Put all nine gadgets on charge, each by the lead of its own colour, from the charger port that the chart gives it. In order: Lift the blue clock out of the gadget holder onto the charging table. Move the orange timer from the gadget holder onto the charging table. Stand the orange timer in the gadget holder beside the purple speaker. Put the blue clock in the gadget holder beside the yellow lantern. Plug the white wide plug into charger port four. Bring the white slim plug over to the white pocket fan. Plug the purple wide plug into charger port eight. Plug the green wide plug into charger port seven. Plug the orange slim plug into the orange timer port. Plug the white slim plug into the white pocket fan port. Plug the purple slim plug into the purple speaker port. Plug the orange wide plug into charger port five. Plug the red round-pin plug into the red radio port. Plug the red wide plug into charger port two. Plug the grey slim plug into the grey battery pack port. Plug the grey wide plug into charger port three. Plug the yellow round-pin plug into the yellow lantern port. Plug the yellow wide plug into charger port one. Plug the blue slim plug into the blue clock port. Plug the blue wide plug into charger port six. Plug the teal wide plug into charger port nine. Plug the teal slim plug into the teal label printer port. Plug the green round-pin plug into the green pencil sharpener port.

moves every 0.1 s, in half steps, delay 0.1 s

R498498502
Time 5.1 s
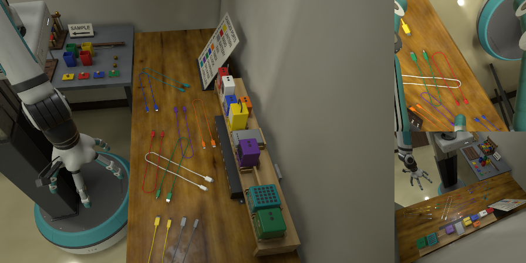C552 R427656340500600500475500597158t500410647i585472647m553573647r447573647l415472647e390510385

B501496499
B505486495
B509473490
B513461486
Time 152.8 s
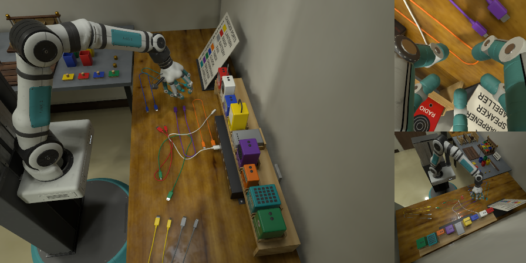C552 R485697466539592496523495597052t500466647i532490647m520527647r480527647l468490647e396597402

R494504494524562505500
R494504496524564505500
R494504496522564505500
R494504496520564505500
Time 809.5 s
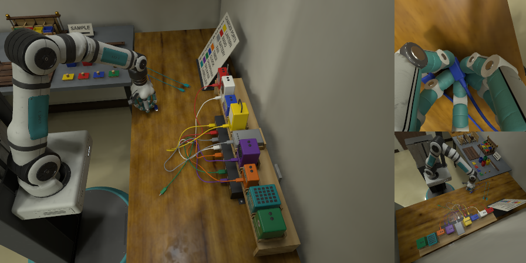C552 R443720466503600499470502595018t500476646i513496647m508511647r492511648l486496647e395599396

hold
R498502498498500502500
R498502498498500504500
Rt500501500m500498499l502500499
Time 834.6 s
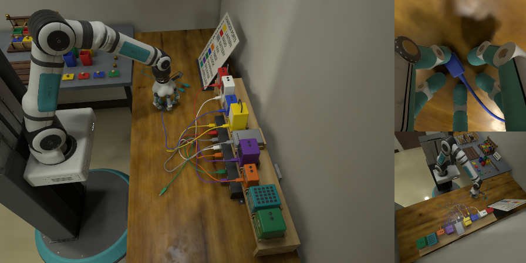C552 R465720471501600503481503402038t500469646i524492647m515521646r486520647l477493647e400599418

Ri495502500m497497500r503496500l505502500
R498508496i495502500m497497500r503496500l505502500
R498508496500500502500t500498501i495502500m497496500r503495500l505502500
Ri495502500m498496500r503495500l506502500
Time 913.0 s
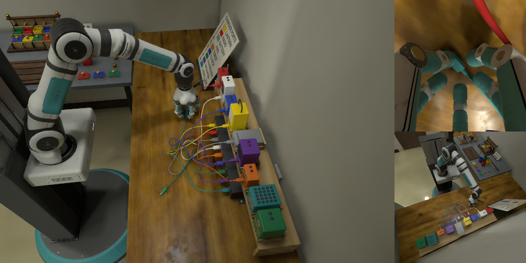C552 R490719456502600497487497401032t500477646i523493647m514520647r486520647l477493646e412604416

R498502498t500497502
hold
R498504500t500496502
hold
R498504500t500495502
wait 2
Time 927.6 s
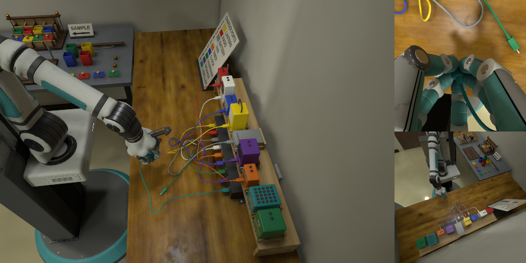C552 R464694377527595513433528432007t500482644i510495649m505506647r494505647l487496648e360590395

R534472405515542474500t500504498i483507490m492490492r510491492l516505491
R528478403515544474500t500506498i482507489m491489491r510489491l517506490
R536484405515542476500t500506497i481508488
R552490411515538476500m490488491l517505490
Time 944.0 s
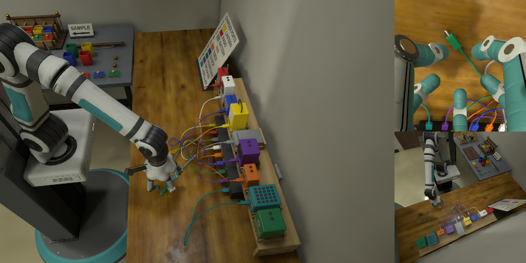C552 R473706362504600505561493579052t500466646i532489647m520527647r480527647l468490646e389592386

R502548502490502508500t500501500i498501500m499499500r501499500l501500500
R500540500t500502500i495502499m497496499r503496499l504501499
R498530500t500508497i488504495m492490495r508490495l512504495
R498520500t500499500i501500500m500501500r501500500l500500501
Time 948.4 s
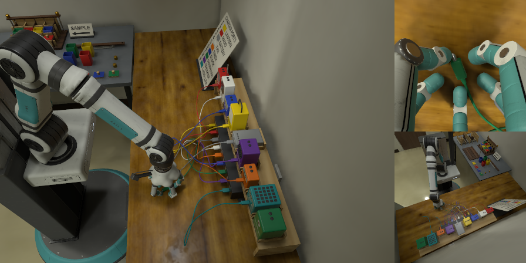C552 R474721363499600499562501578040t500472646i526492647m517523646r483523646l474492646e398595385

Rt500504500i495501500m498497500r502497500l504501500
Rt500505500i495501500m498497500r502497500l504501500
Rt500505500i495502500m498497500r502497500l504501500
R498504500498500502500t500505500i495502500m498497500r502497500l504501500
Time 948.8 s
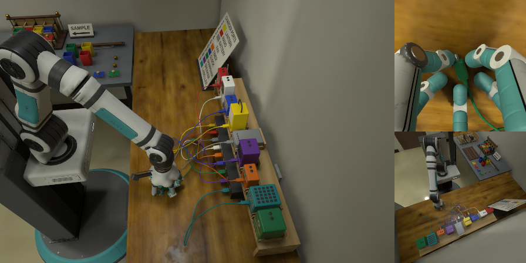C552 R474721363499600499562502578032t500478646i521493647m514520646r486520646l478493646e398595385

Rt500505500i495502500m497496500r503496500l506502500
Rt500505500i499500500m496494501r504494501
Rt500499500i501500500r503497501l505501500
Rt500499499m497496500r499501500l505502500
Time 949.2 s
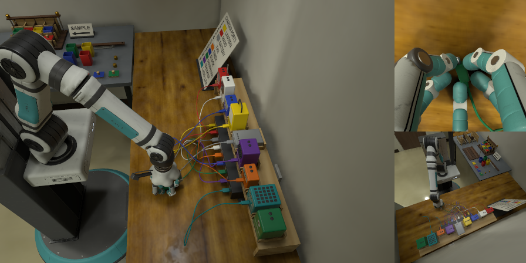C552 R474721363498600498562502578023t500481648i519494647m511515647r488517647l483495647e398595385

R496508498498500502500t500505498i495501498m498498498r502497498l502501499
hold
hold
R496504498r502498499
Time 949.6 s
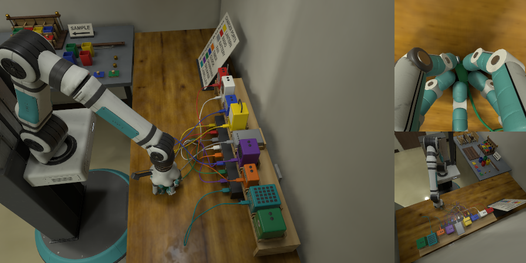C552 R474721363498600497562503578022t500481647i517495647m511514646r488517646l486496646e398595385

R496502498t500501498i499500499m500501499r501499499l497499500
Rt500496499i504498500m503504500r498502500l492497501
Rt500492499i508497500m505507500r497504500l489496501
Rt500492500i508496500r496505500
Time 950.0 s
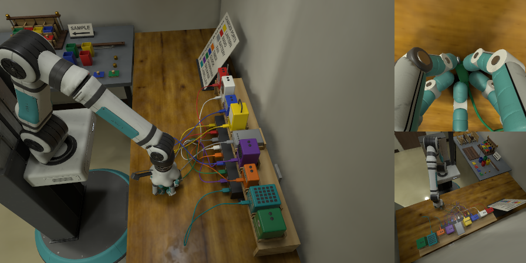C552 R474721363498600497562503578026t500479646i519494646m512516646r488518646l482494646e398595385

R498500500t500499500i502499500m502503501r498502501l498499500
R498498500t500499500i503499500m503504501r496504501l497499500
R500492500t500498500i503499500m504505501r496505501l497499500
R500476500t500494500i506498500m506509501r494509501l493498500
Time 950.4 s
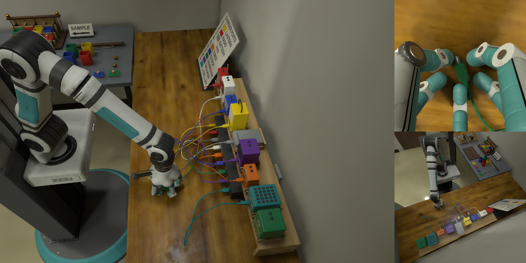C552 R474721363498600497562504578036t500474646i525492646m515521646r485521646l476492646e398595385

R498460498t500498500i502499500m501502500r499502500l498500500
R498448498t500497500i503499500m501502500r499502500l496499500
R500448498t500496500i504499500m501501500r499502500l496499500
R498466500
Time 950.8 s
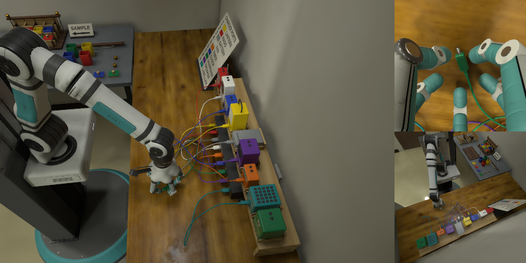C552 R474711362498600497562504578047t500469646i529490646m519526647r481526647l470491646e393593386

R498488500
Rm501501500
hold
R500500500500502500500t500502500i499500500m499499500r501498500l501500500
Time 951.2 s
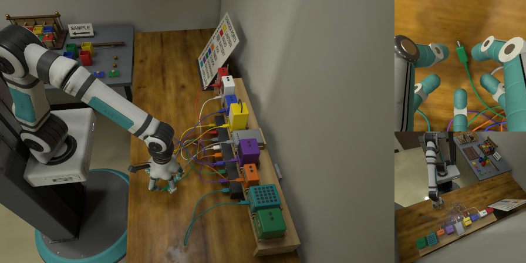C552 R474709363498600497562504578052t500466646i532490646m520527647r480528647l468490646e392592387

R502510502502512498500t500503499i496501499m497496498r503496498l504501499
R504518504502522498500t500508497i489503496m492489495r507490495l511504496
R506522504502528498500t500501500i499500500m499499500r501499500l501500500
R508522506502528498500t500498502m502503502r498502502
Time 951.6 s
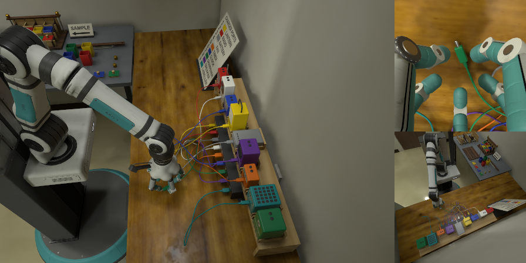C552 R475712363498600498571503571038t500472645i526491644m515521644r484522644l474492644e394593386

R506522506502528498500t500496502
R506520504500526498500i503499501
R502512502500516498500r499501500
hold
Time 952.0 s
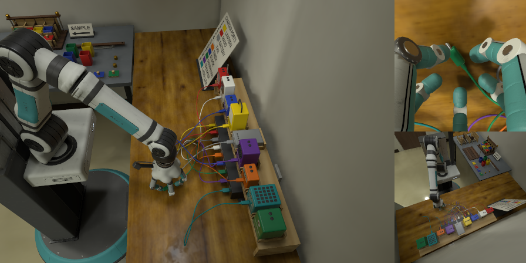C552 R476717364499600499583501555047t500468647i530490646m519526647r482525647l470490646e397594385

R498500500500502500500
hold
hold
R498502500
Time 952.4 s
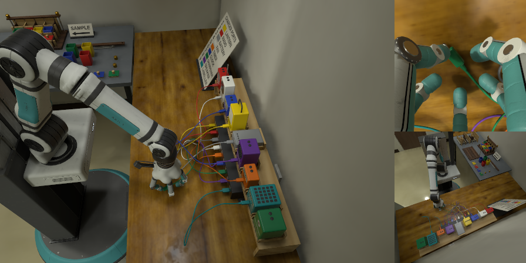C552 R476717365499600499584501554048t500468647i530490646m519526647r481526646l470490646e397594385

R496508502
R496512502
R498510500
R500508500
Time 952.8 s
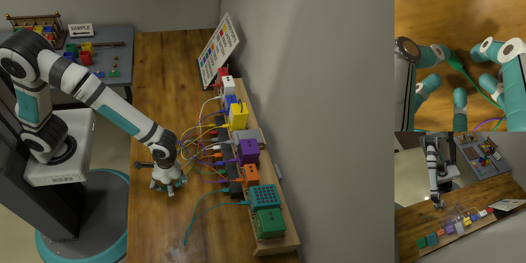C552 R476719365499600499584501554048t500468647i530490646m519526647r481526646l470490646e398595385

R498508500
R498508500
R498508500
R500506500
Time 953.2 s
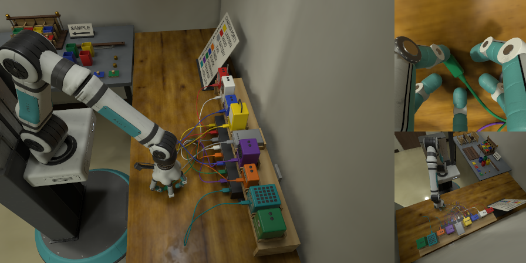C552 R476721365499600499584501554048t500468646i530490646m519526647r481526646l470490646e399595385

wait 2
Rt500499500i499500500m499498500r501499500l500500501
R500506500i496501500m497496500r503496500l504501500
R500506500500500500500
Rt500498501i496502500m497496500r503496500l505502500
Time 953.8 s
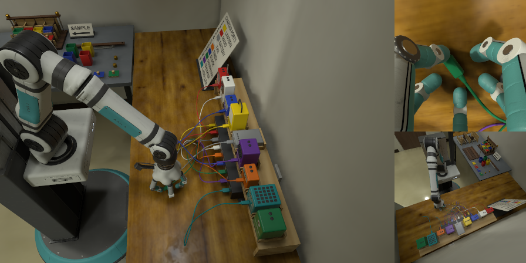C552 R476721365499600499584502554045t500468646i529490646m517524647r483524647l472491647e400595385

Ri496502500m497496500r503496500l504502500
Ri496502500m497496500r503496500l504502500
Ri496501500m497496500r503496500l505501500
R498506500500500500500i496501500m497496500r503496500l505501500
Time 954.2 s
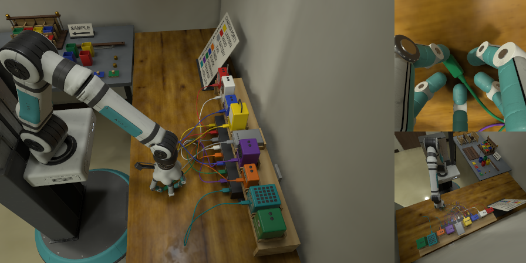C552 R476721365498600498584502554037t500467646i524493646m514519647r486519647l477493647e400595385

R498506500500500502500i496501500m497496500r503496500l505501500
Ri495502500m497496500r503496500l505502500
Rm497496500r503496500l505502500
R498506498i495501500m497496500r503496500l505502500
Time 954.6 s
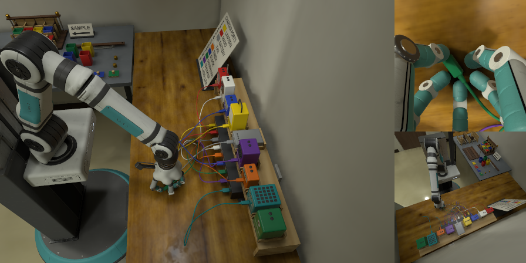C552 R476721365497600498584503554031t500467646i519494647m511515647r489515647l482494647e400595385

Ri495501500m497496500r503496500l505502500
Ri495501500l503501500
Rt500501500i498501499m499498499r501498499l503501499
Rt500502500i499501499m499498499r501498499l503501498
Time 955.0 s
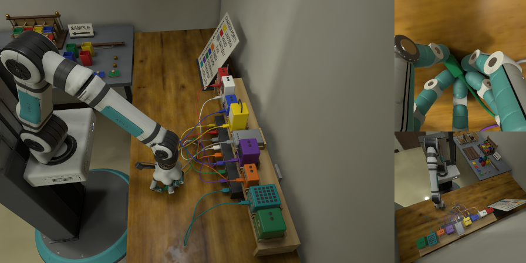C552 R476721365497600498584503554025t500467646i514495647m508511647r492511647l486496647e400595385

Rt500503500i498501498m498497498r502497498l504501498
R498500500r502497498l504501498
R498494500i497501499l504501498
R500492500t500503499m497497498r502497498l505501498
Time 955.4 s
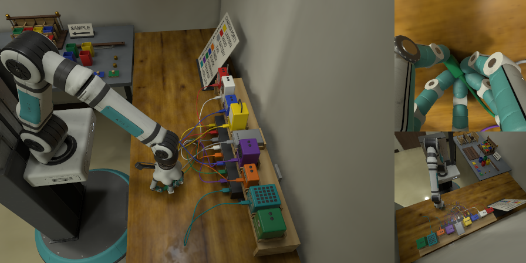C552 R476721365497600498584504554023t500468646i513496645m508510646r493510646l487496647e400595385

R500492500t500503499i497501499m497497498r502497498
R502490500500500500500t500503499
R502488502
R504488502r503497499
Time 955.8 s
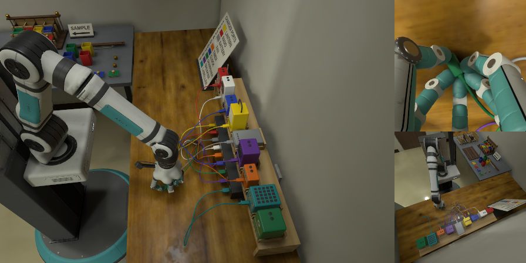C552 R477719365497600498584504554019t500471646i513496646m507509645r493509645l488496647e399595385

R504488502m498497499l505502497
R502492502
Rt500501500i496501498
Rm497497498
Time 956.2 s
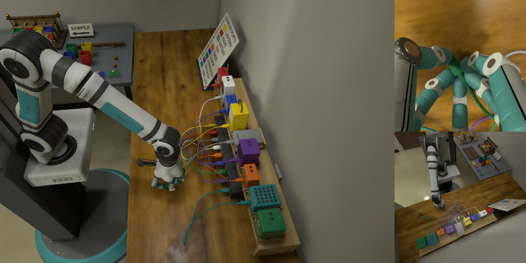C552 R477717366497600498584504554018t500471645i513495646m508509646r493509646l488495647e399595386

hold
Rt500501500r503497498l505503497
Rt500502499i494502497m496496497r503496497l507503496
R498496498r504496497
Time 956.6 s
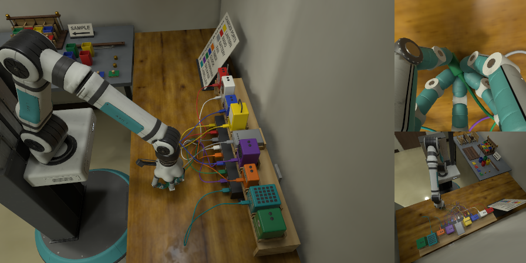C552 R477717366497600498584504554018t500472646i513495646m507508646r493508646l488495647e399595386

R498494498t500502499i494503497
Ri494503497l508504496
Rr504496498
R498498500t500501500m496496497r504496497
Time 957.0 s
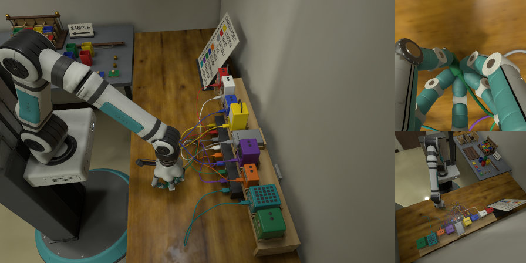C552 R477717366497600498584504554016t500473645i513495646m507508645r494508645l488495647e399595386

Ri493503496
Rt500501500m495495497r504495497
Rm495496498r503496498
R500498500i494502497m496497498r503497498l506503496
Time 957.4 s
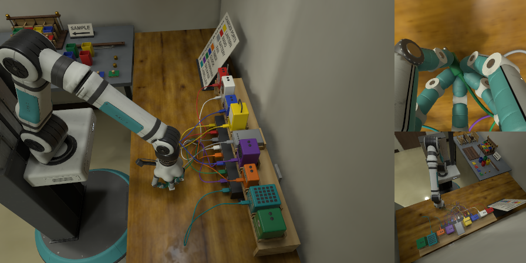C552 R477717366497600498584504554015t500474645i513495646m507508645r494508645l489495647e399595386

R500496500t500500501i495502498m497498499r503498499l506503497
R498494500
Rt500499501r502498499l505503498
Ri495502498
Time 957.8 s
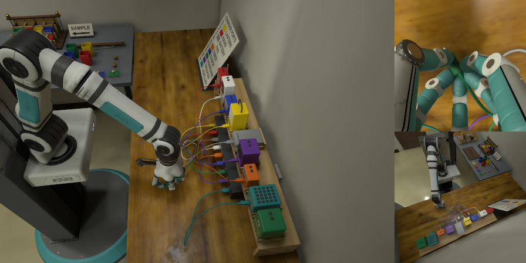C552 R477716366497600498584504554016t500474646i513495647m507508646r493508646l488495647e398594386

hold
hold
R498496498t500503499i491504496m494494497r505494497l510504495
R498494498t500506497i488505493m492491494r507491494l514506492
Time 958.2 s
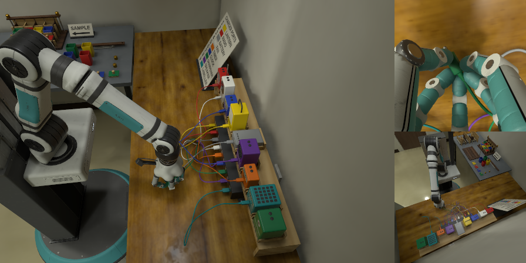C552 R477716366497600498584504554016t500473646i513495647m507508646r493508646l488495648e398594386

R500494500i488505493r508491494
R500496500t500506498i487505493m493491494l514506492
hold
Rm493492494
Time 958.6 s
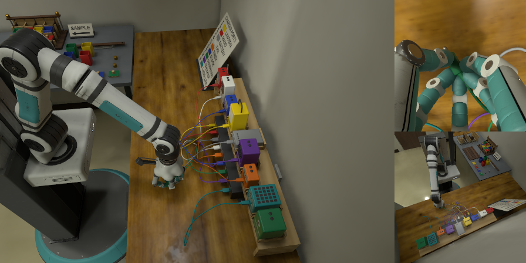C552 R477715366497600498584504554013t500474646i512496647m506506646r494507646l489495648e398594386

Rr507491494
hold
R498498498t500507497i485505492m492491493r509490493l516506491
R496496492498498500500t500508496i484505491m491490492r509489492l517507490
R494496482496494502500t500509496m491489492r509489491
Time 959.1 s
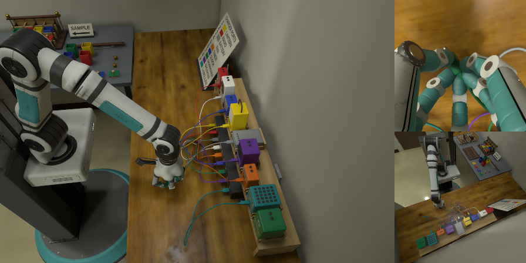C552 R477715365497600498584504555012t500474646i512496648m506506646r495506646l489495648e398594386

R493496472492488506500i484505490m490489492l517507489
R491494464488484508500
R493494462484480510500
R493494462482476512500
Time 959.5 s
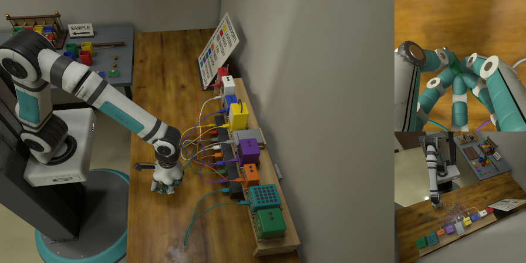C552 R476714358492599489576513563011t500475646i512496647m506505646r495506646l489495648e399595385

R495496464482472514500
R497494464482470514500
R499494462480472515500
R497496462480472515500
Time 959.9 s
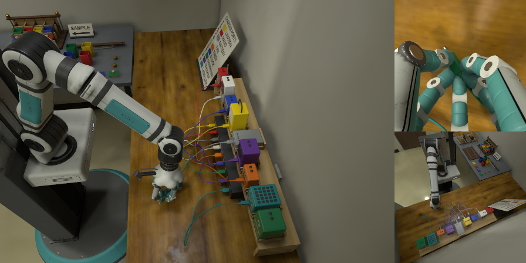C552 R475713349486595473559530575011t500475646i512496647m506505646r495506646l489495648e402596385

R499496462482474516500
R499496462482476516500
R501496462484478516500
R501494464486482514500
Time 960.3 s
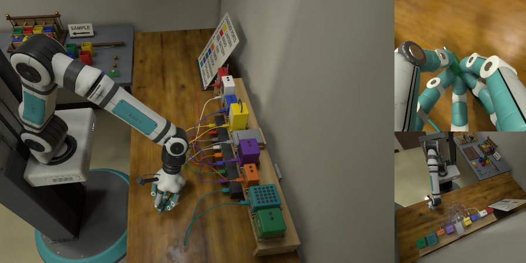C552 R475712341481589457540546579011t500475646i512496647m506506646r495506646l489495648e406598385

R499496468488490510500
R499498476492494506500
R498498488
R498498496
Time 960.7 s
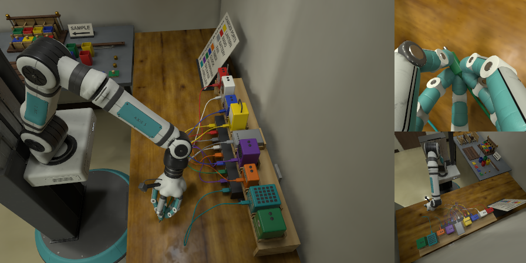C552 R475712335479585451533553578011t500475646i512496647m506506646r495506646l489495648e408599384

hold
hold
R502496494
R506494488500498498500
R510492482
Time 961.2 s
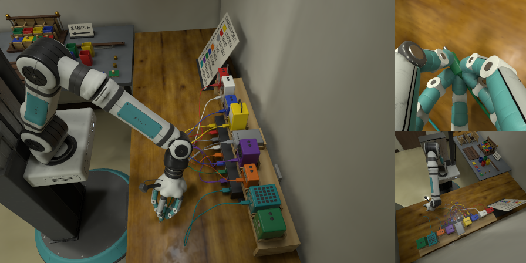C552 R476711334480585451533553578011t500475646i512496647m506506646r495506646l489495648e408599384

R515490478498496500500
R517488476498494502500
R517488476498492500500
R517488476498492500500
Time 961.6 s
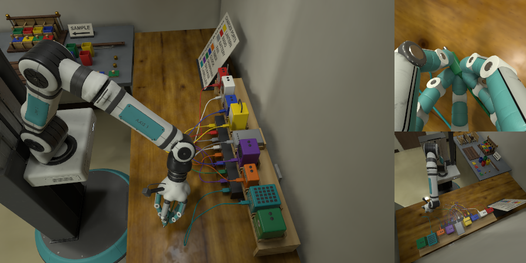C552 R481709329482584449528554579011t500475646i512496647m506506646r495506646l489495648e409600382

R517488476498492502500
R517488476498492502500
R515488476498492500500
R515488474498492500500
